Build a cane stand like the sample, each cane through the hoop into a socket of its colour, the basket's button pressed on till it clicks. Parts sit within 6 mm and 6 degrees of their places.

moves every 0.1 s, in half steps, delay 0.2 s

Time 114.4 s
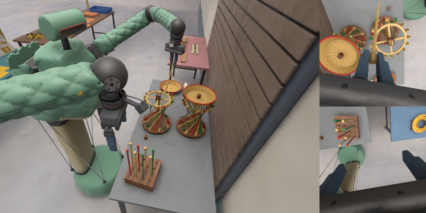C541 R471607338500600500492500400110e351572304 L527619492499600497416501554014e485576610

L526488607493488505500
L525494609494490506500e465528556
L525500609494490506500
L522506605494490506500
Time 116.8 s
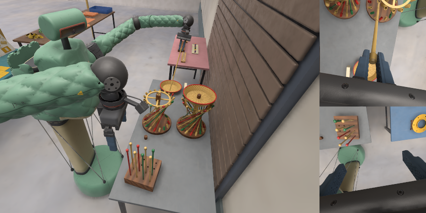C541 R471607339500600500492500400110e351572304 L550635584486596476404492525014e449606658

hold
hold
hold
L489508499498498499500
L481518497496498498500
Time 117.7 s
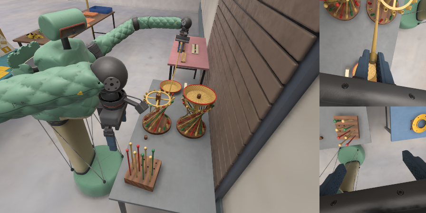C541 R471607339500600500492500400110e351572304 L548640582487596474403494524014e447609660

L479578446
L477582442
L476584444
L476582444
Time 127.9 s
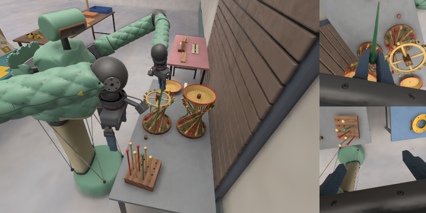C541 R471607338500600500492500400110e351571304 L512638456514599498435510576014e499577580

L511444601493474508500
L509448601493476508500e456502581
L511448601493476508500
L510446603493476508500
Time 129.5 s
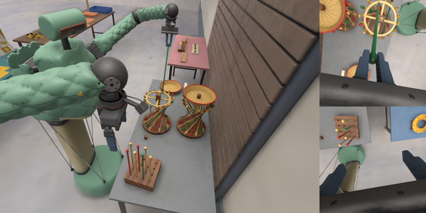C541 R471607338500600500492500400110e351572304 L521613546498598482401501514014e452593653

L498528608495484504500
L498528608495484504500e444542536
L496530607497484505500e444536531
L496530607497484505500e445540530
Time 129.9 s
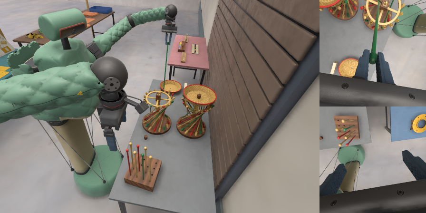C541 R471607339500600500492500400110e351572304 L521619570497597477400497501014e438605664

L497528598495486504500e454536523
L499536577496488503500
L497544551499490502500
L498544520499494502500
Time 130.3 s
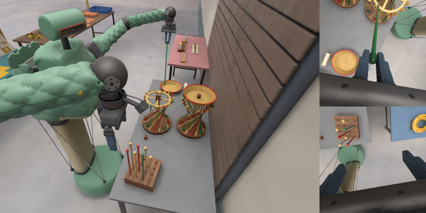C541 R471607339500600500492500400110e351572304 L521626592496596473401493490014e425613671

L500534496
L499518490
hold
hold
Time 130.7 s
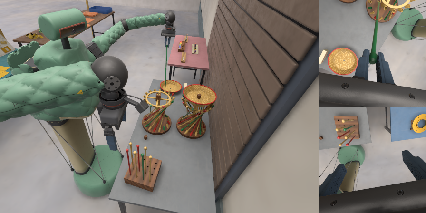C541 R471607339500600500492500400110e351572304 L522635596496596473401492486014e420618673

hold
hold
hold
L498498499
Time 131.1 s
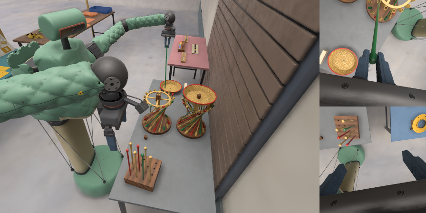C541 R471607339500600500492500400110e351572304 L522635595496596473401492486014e420618673

L497498496
hold
hold
hold
L490506497499498497500
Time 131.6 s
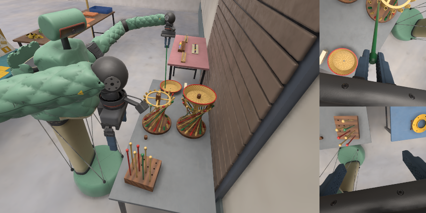C541 R471607339500600500492500400110e351572304 L522635595496596473401492486014e420618673

L486518492
L488526484
L495534477
L500550462
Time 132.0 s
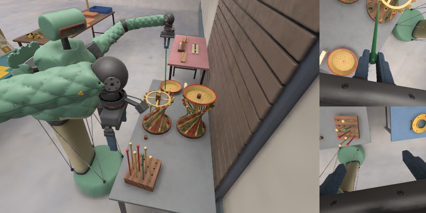C541 R471607339500600500492500400110e351572304 L520637594497596472401493485014e419619674

L502566451498500499500
L501576444
L498582440e531498489
L499586436
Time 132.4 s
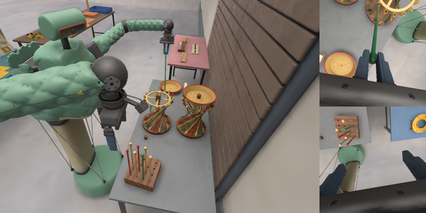C541 R471607339500600500492500400110e351572304 L520648587497596472401493485014e421621673

L500584436
L501584439
L500582441
L501584439e555500478
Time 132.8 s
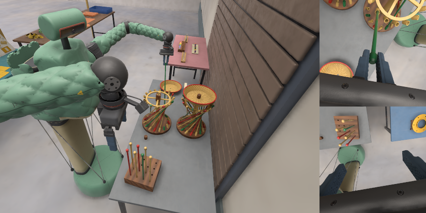C541 R471607339500600500492500400110e351572304 L521667573498596472401493485014e427621671

L501582439
L500578441
L499574447
L499562456
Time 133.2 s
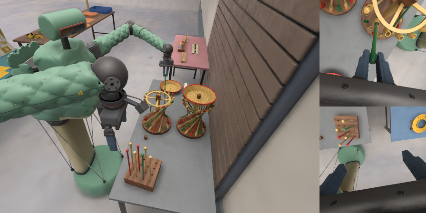C541 R471607339500600500492500400110e351572304 L521686560498596472401493485014e437622667

L498544470
L499520486
hold
L499496502
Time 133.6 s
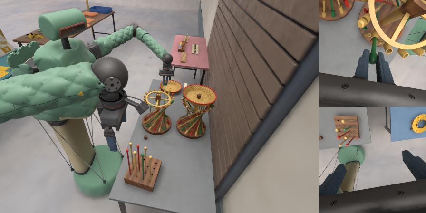C541 R471607338500600500492500400110e351572304 L522700550498596472401493485014e445625663

hold
hold
hold
hold
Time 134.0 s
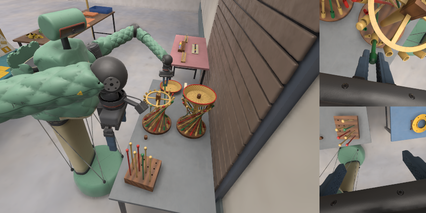C541 R471607338500600500492500400110e351572304 L522701549498596472401493485014e446625663

L498498504
hold
hold
hold
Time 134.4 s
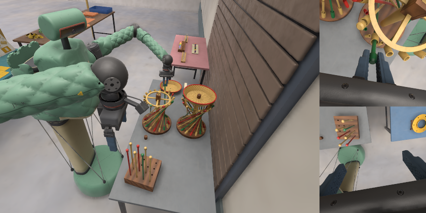C541 R471607338500600500492500400110e351572304 L522701550498596472401493485014e446625663

hold
L498504495e517494489
L499512490
L499520486
L498524483
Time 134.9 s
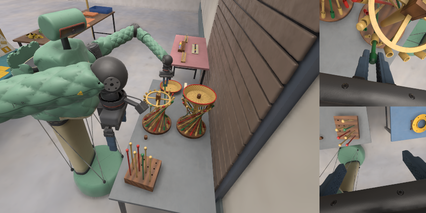C541 R471607338500600500492500400110e351572304 L522702549498596472401493485014e446624663

L498522483
L498516487500500500514
L498508495
hold
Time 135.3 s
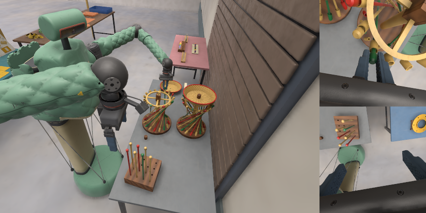C541 R471607338500600500492500400110e351572304 L522706545498596472401493485014e450625660

hold
L496494503
L498476512
L498456517501502498500
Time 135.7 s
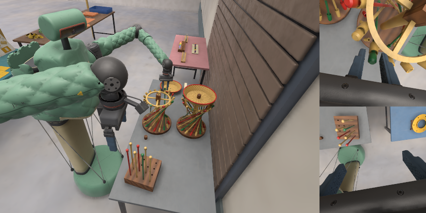C541 R471607338500600500492500400110e351572304 L522708545498596472401493485028e451626660

L499444493502508496500
L501438460502512496500e539470474
L505438432503516495500
L505436414503520495500
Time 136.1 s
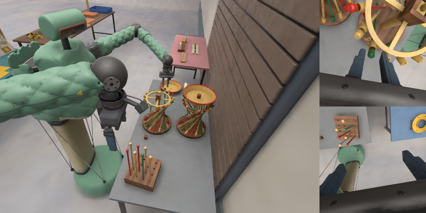C541 R471607339500600500492500400110e351572304 L522698544498596473401495489028e450624661

L505440407503522495500
L505440403504522493500e584464429
L504446400503522495500e582458424
L503456402503522495500
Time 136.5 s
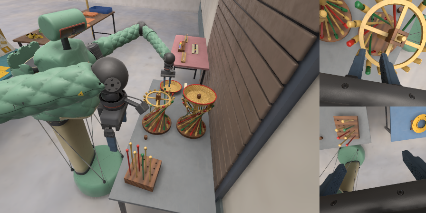C541 R471607338500600500492500400110e351572304 L524686525498597475400499504028e463617651

L504462400503522495500
L506464396503522495500
L508472393503522495500e577476403
L507480395503520495500e571474398
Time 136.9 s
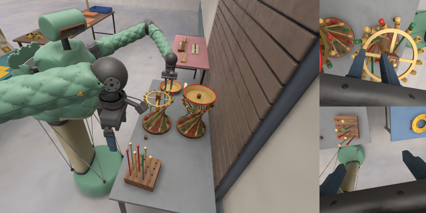C541 R471607338500600500492500400110e351572304 L525677506498598478402502518028e479608635

L506482392501522494500
L505486394501522494500
L505488394503522495500
L504494395502520496500
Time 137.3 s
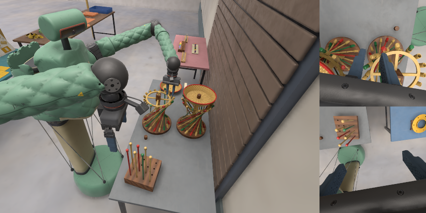C541 R471607338500600500492500400110e351572304 L526673482498598481406505534028e493602614

L505496394502520496500e549496385
L507496390503522495500
L506494392503522495500
L504496391503522495500
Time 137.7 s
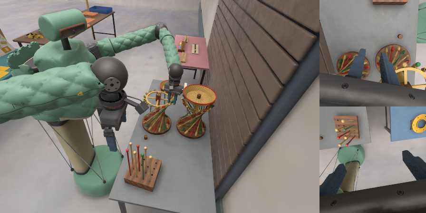C541 R471607338500600500492500400110e350572304 L528672458498599483413506549028e504601590

L506496392503522495500
L506494392502522496500
L505490394502522496500
L506488396502520496500
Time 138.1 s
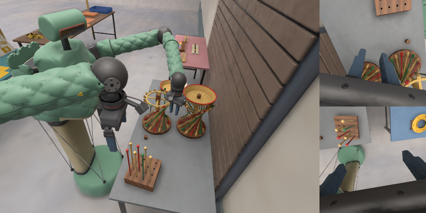C541 R471607338500600500492500400110e350572304 L530671431499599487424507565028e511600566

L506486401502520496500e504502379
L505484407502518496500e499504388
L503484431502514496500
L501490455501510498500
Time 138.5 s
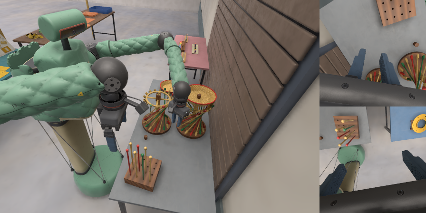C541 R471607338500600500492500400110e350571304 L531669408498599489435507576028e512600542

L502492480
L499494497
hold
hold
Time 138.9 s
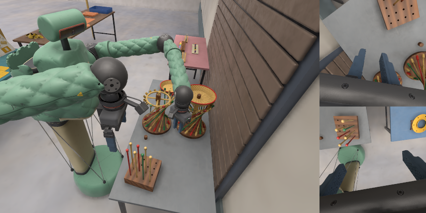C541 R471607338500600500492500400110e351571304 L532668399499600491440507580028e512601530

hold
hold
hold
L496496503
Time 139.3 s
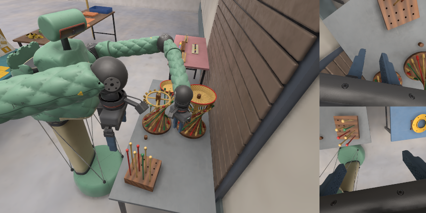C541 R471607338500600500492500400110e350571304 L532668399499600490440507579028e512600530

L495496504
hold
hold
hold
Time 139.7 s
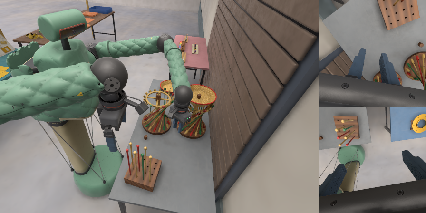C541 R471607338500600500492500400110e350571304 L532668399499600490440507579028e512600530

B497498501
B490494504
B479489508
B469483512
